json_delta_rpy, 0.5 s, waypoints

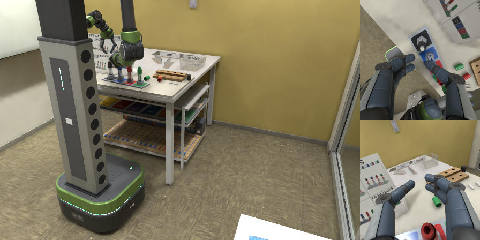R 453 3 959, 98 -17 -14, -19 -96 -18, 20, tips 0 -19 146, 12 18 146, -12 18 147. L 393 180 971, -1 1 -100, 82 -58 -1, 20, tips 0 19 145, 12 -18 147, -12 -18 147. Base. Camera -1124 -1146 1437, 80 40 -45, 46 -89 2

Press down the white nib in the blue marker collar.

{"right": {"position": {"x": 36.2, "y": -88.9, "z": -44.5}, "rotation": {"roll": 3.4, "pitch": 21.2, "yaw": 4.4}, "thumb": {"thumb_x": 0.0, "thumb_y": -0.2, "thumb_z": 0.2}, "index": {"index_x": 0.0, "index_y": -0.1, "index_z": 0.5}, "middle": {"middle_x": 0.0, "middle_y": -0.2, "middle_z": -0.6}}, "left": {"position": {"x": 5.3, "y": -75.9, "z": -23.7}, "rotation": {"roll": -0.5, "pitch": -0.1, "yaw": -7.9}, "thumb": {"thumb_x": 0.0, "thumb_y": 0.5, "thumb_z": 0.3}, "index": {"index_x": 0.0, "index_y": -0.1, "index_z": 0.1}, "middle": {"middle_x": 0.0, "middle_y": -0.2, "middle_z": 0.1}}, "base": {"forward": 0.0, "left": -0.3, "turn_left": 0.0}}
